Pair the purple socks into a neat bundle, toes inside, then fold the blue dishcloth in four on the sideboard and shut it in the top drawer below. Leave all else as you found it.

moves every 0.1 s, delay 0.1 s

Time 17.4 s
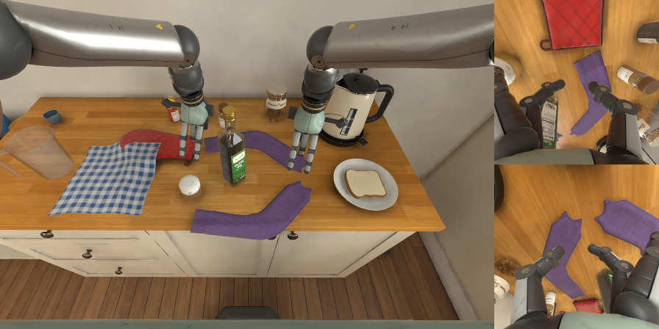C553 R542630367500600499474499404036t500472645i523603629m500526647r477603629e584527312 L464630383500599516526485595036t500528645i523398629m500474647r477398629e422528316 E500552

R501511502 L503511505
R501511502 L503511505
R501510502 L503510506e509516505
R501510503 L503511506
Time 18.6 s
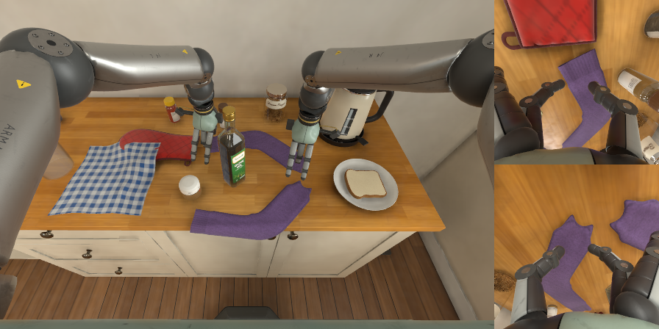C553 R543645371500600499474499404036t500472645i523603629m500526647r477603629e581539315 L468644392500599516526484595036t500528645i523397629m500474647r477397629e433542320 E500552

L499499498
hold
hold
hold
R500498498 L499498498
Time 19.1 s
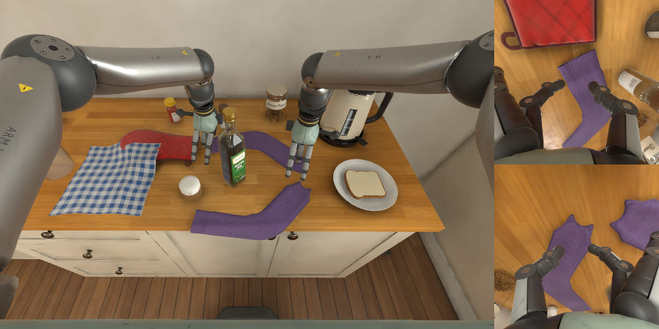C553 R543645371500600500474500404036t500472645i523603629m500526647r477603629e581540316 L468645392500599516526484595036t500528645i523397629m500474647r477397629e433544320 E500552

R500498497
hold
L500498498
hold
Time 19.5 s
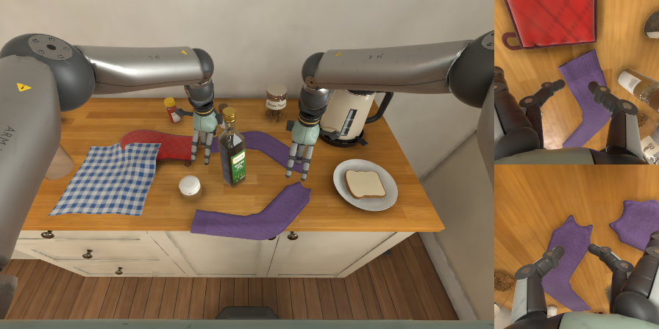C553 R543645371500600500474500404036t500472645i523603629m500526647r477603629e582540315 L468645391500599516526484595036t500528645i523397629m500474647r477397629e432543320 E500552

R500501499 L499501499
R498508500 L498508501
R497515500 L497515503
R497518500 L498519504
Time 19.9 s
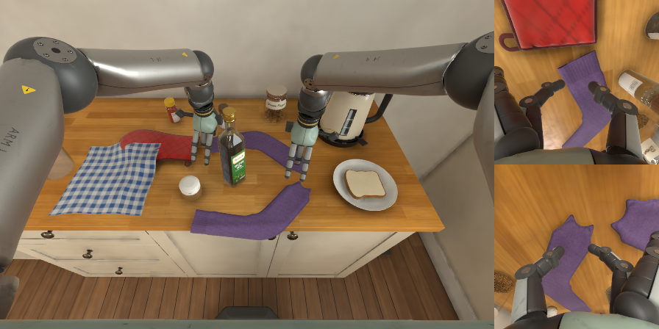C553 R543647371500600499474499404036t500472645i523603629m500526647r477603629e581541316 L468647392499599516526484595036t500528645i523397629m500474647r477397629e433545321 E500552

R498518501 L498519503e509523502
R498515499 L499515500e506521502
R499511498 L498512498
R500505498 L499505498
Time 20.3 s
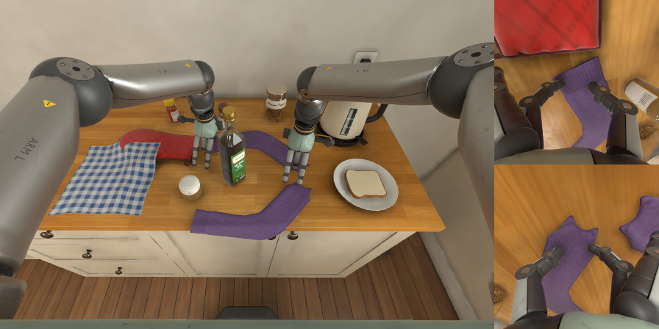C553 R542654372500600499473499404036t500472645i523603629m500526647r477603629e579545317 L467654393499599516526485595035t500528645i523397629m500474646r477397629e435551321 E500552

hold
hold
Rm500501500 Lm500497501
R500501499t500501500 Lm500497502
Rt500502500m500498500 Lt500498500m500499501
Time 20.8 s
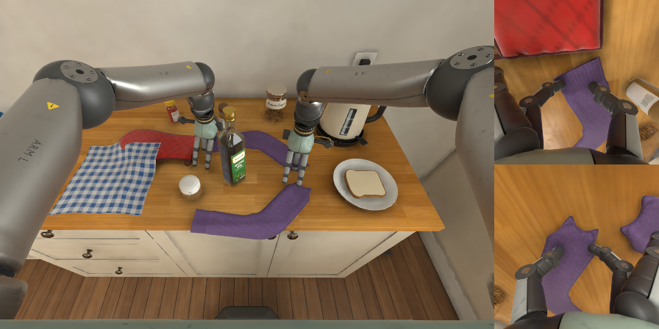C553 R542655372500600500473500404036t500472645i523603629m500526646r477603629e578547317 L467655394499599516526484595034t500528645i523397629m500476645r477397629e436553322 E500552

Rt500504500m500496500 Lt500496500m500503501
Rt500504500 Lt500496500
Rt500504500m500496500 Lt500496500m500503501
Rt500504500m500496500 Lt500496500m500503501
Rt500504500m500496500 Lt500496500m500502501
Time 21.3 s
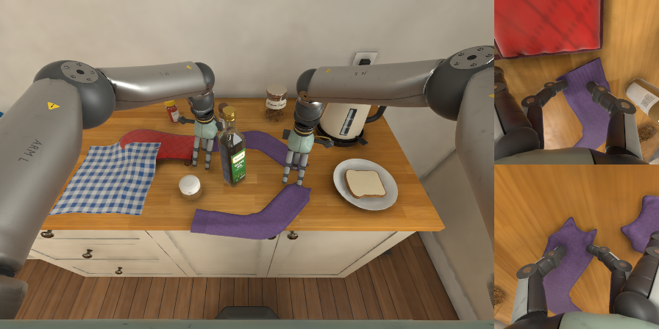C553 R542655372500600500473500404030t500475645i523603629m500522646r477603629e578547317 L467655394499599516526485595027t500524645i523397629m500479645r477397629e436553321 E500552

Rt500504500m500496500 Lt500496500m500503501
Rt500504500m500496500 Lt500496500m500502501
Rt500504500m500496500 Lt500496500m500503501
Rt500504500m500496500 Lt500496500m500503501
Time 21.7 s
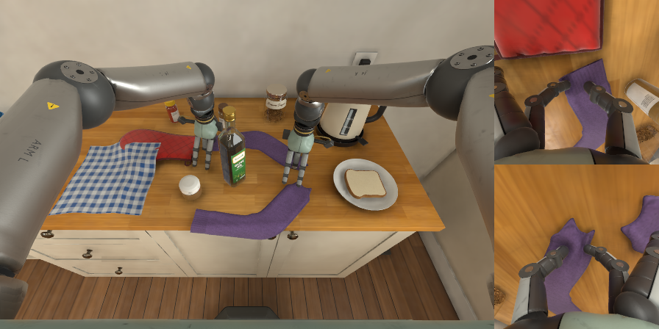C553 R542655372500600500473500404022t500479644i523603629m500518646r477603629e578546317 L467655394499599516526484595018t500520645i523397629m500484645r477397629e435553321 E500552

Rt500504500m500496500 Lt500496500
Rm500496500 Lt500496500m500503501
Rt500504501m500496501 Lt500496500m500503501
Rm500496501 Lt500496500m500503501
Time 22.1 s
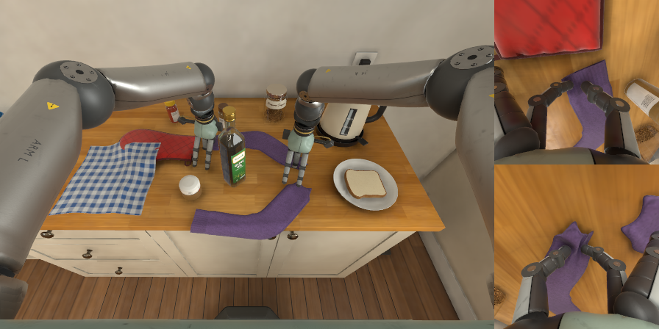C553 R542655372500600500473500404014t500482644i523603629m500514646r477603629e578546317 L467655394499599516526484595010t500515645i523397629m500488646r477397629e435553321 E500552

Rt500504500m500496500 Lt500496501m500503501
Rt500505500m500494500 Lt500496501m500504501
Rt500505500m500494500 Lt500495500m500504500
Rt500505500m500495500 Lt500494500m500504501
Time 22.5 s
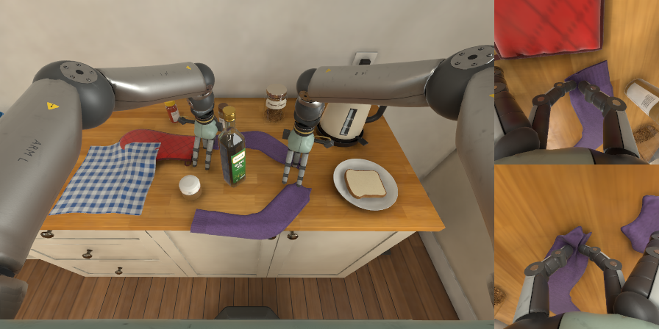C553 R542655372500600500473500404006t500486645i523603629m500509647r477603629e578546317 L467655394499599516526484595001t500511645i523397629m500493646r477397629e435553321 E500552

Rt500505500m500494500 Lt500494499m500504500
Rt500505500m500494500 Lt500494499m500504500
Rt500504498i500499501m500493497r500499501 Lt500495499m500503499
Rt500512495i500495504m500483491r500495504 Lt500491496i500502502m500512495r500502502
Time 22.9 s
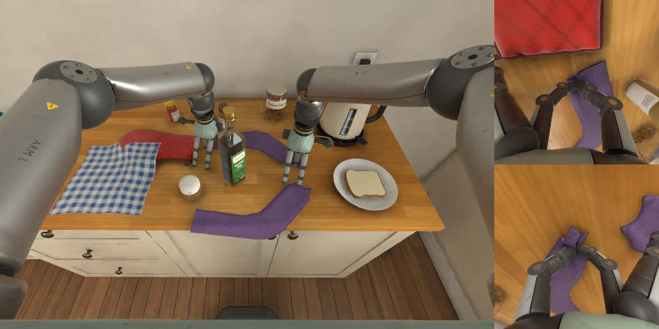C553 R542655372500600500473500404000t500488646i523603629m500506648r477603629e578546317 L467655394499599517526484595000t500508646i523397629m500495647r477397629e435553322 E500552

Rt500518491i500494505m500474485r500494505 Lt500485492i500505504m500521488r500506505
Rt500520490i500494505m500472483r500494505 Lt500481489i500506505m500527484
Ri500494505r500494505 Li500506505r500506505
Ri500494505r500494505 L500500499i500506505r500506505
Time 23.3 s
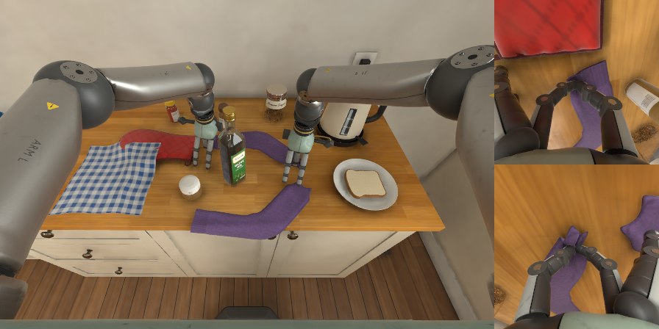C553 R542655372500600500473500404000t500489645i523597634m500505647r477597634e578546317 L467655394499599516526484595000t500507645i523402633m500496647r477402633e435553321 E500552

R500500498i500493505m500472484r500493505 L500499499t500482491i500507505r500507505
Ri500493504r500493504 L500498499i500507505
R500499499i500494504r500494504 Li500507504r500507504
Ri500493504r500493504 Li500507504r500507504
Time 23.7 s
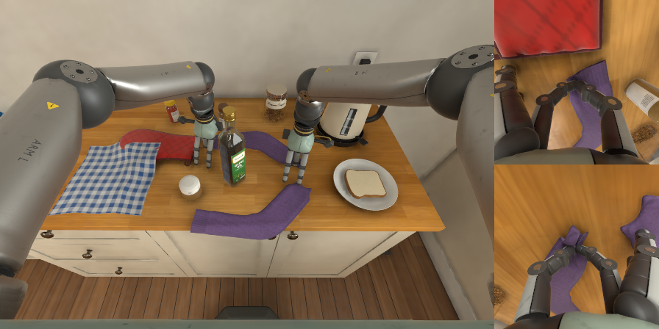C553 R542655372500600500473500404000t500489645i523589640m500505647r477589640e578546317 L467655394499599516526485595000t500507645i523410639m500495647r477408637e435552321 E500552

Ri500493504r500493504 Li500507504r500507504
Ri500495503r500495503 Li500507504r500507504
Ri500496502r500496502 Li500507504r500507504
R500497498 L499498499i500506503r500507504
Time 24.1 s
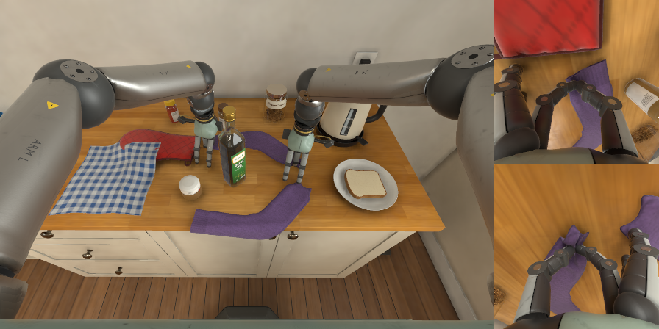C553 R542655372500600500474500404000t500489645i523583643m500505647r477583643e578546317 L467654394499599516526485595000t500507645i523415642m500495647r477411639e436552321 E500552

R500489499 L499490499r500507504
R500479499i500498500r500498500 L499480499r500507504
R500468498 L499467498502500499500i500502501r500506503
R500460498i500498501r500498501 L500460497502500499500
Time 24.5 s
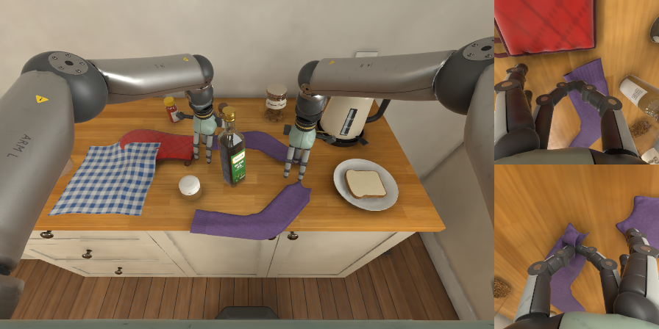C553 R542650372500600499474499404000t500489645i523580644m500505647r477580644e579543316 L467650394499599516526485595000t500507645i523421645m500495647r477418643e434549321 E500552

R500456498 L500456498503500500500t500489495m500515492r500502501
R500457498501500500500 L500457498503500500500i500497498r500497498
R500457499502500500500 L499457498503500500500i500494497m500516492r500494497
R499455499502500500500 L500455498504500500500t500488494i500494497m500518490r500494497
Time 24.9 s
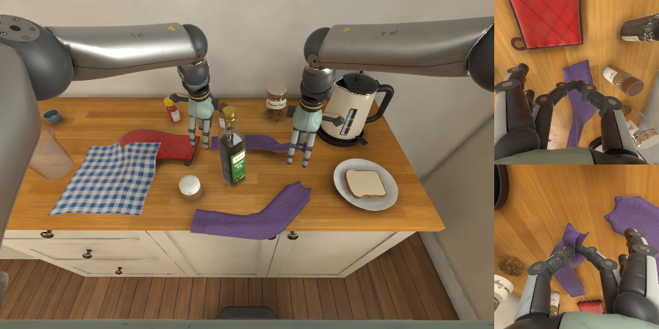C553 R542630372500600501474501404000t500489645i523578645m500505647r477578645e583533314 L467630394500598521526480594000t500507645i523421644m500495647r477421644e428538319 E500552

R499451499503500500500e500472491 L499452498506500500500t500492496i500505502m500512494r500505502
R500449498504500500500 L499450498508500500500t500497498i500506503m500505498r500506503e491471490
R500449497505500500500 L499449497508500501500t500498498i500497499m500504498r500497499
R500449498505500500500 L500449497508500500500i500490495r500490495
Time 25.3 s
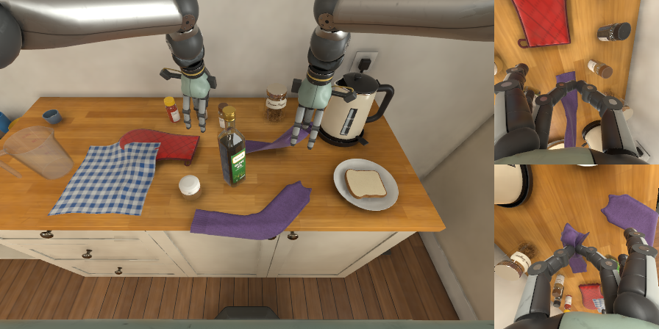C553 R542611372500600506474506404000t500488645i523578645m500505647r477578645e585520309 L467611394500596529526472592000t500507645i523421645m500494647r477421644e422525315 E500552

R500449499505500500500e495468486 L501450498508500500500t500496498i500489494r500489494
R500450499504500500500e493467484 L500450499508500500500t500496498
R499449498504500500500e493472485 L499450498508500500500
R499448498505500500500e491471482 L499449498509500500500
